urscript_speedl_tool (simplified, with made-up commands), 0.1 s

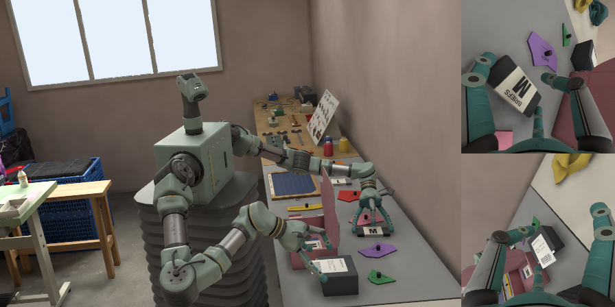R 197 723 1165, 81 58 7, -58 82 -5, 117, tips 0 -15 146, 80 46 142, -80 47 142. L 454 884 1576, -13 58 -81, -9 -81 -57, 99, tips 0 15 146, 69 -39 147, -69 -39 147. Base. Camera 934, -3 32 95, 99 11 0

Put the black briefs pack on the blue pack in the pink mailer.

right: speedl(in_tool([0.000, 0.000, 0.000, 0.00, 0.00, 0.00]), a=5)
right: rq_move(46)
right: set_thumb([0.000, 0.000, 0.000])
right: set_index([0.000, 0.000, 0.000])
right: set_middle([0.000, 0.000, 0.000])
left: speedl(in_tool([-0.002, 0.047, -0.048, 0.00, 0.00, 0.00]), a=5)
left: rq_move(104)
left: set_thumb([0.000, 0.000, 0.000])
left: set_index([0.000, 0.000, 0.000])
left: set_middle([0.000, 0.000, 0.000])
set_base([0.000, 0.000, 0.00])
